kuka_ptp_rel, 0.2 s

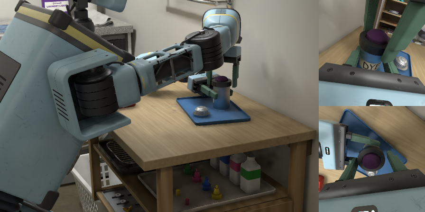R joints 135 -1 -89 49 -83 97 -163, 634 -3 92, 0 1 -100, 53 -85 -1, 77. L joints 107 30 -78 75 -32 43 -80, 633 -4 53, 7 -98 -20, -100 -7 0, 55. Torso joints 268. Base. Camera -385 -1380 543, 47 83 -30, 87 -50 -2

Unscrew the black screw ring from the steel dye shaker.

R: PTP_REL {A1 0.06, A2 -0.16, A3 -0.11, A4 -0.16, A5 0.03, A6 0.11, A7 1.99}
L: GRIP(44.8)
